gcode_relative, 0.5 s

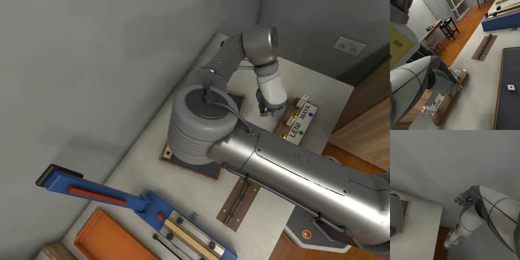R 623 -41 461, 0 0 -100, 100 0 0, 104, tips 9 -10 133, 25 112 135, 7 113 135, -11 113 131. L 459 146 147, -1 1 -100, 97 -25 -1, 0, tips 18 -47 135, 18 -58 136, 7 -47 74, -11 -45 66. Camera 331 442 778, 34 -12 -93, -63 -77 -13

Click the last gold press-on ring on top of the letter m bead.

T1 G91 G1 X-0.1 Y-0.4 Z0.0
T2 G91 G1 X-33.2 Y-103.4 Z29.3 A0.3 B0.4 C19.8 S0.0
